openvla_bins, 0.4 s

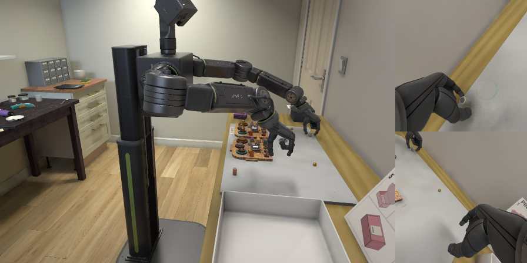R 264 69 870, 0 94 35, 100 -1 2, 27, tips 13 12 105, 13 67 105, 6 36 63, -8 34 55, -18 32 50. L 545 6 1318, 0 94 34, -92 -14 38, 15, tips 12 -20 104, 13 -59 105, 6 -36 62, -8 -33 55, -18 -33 50. Base. Camera 1314, 0 -94 -35

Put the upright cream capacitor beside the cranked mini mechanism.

128 128 128 128 128 128 87 128 128 128 128 128 128 128 128 128 128 128 128 128 128 128 127 129 127 128 128 128 49 128 128 128 128 128 128 128 128 128 128 128 128 128 128 128 128 128 128
